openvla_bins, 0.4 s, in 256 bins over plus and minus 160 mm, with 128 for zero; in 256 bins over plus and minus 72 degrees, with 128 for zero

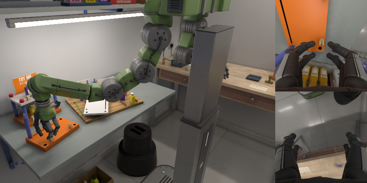R 630 -138 1576, -2 90 44, -60 -36 72, 126, tips 18 -74 147, 18 74 147, -18 74 147, -18 -74 147. L -422 197 942, -5 91 42, 89 23 -40, 32, tips 18 24 146, 18 -24 147, -18 -24 147, -18 24 146. Base. Camera 677, 2 -90 -44

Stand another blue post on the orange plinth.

128 128 128 128 128 128 255 128 128 128 128 128 128 128 128 128 128 128 128 135 72 176 129 127 127 65 128 128 128 128 128 128 128 128 128 128 128 128 128 128 128
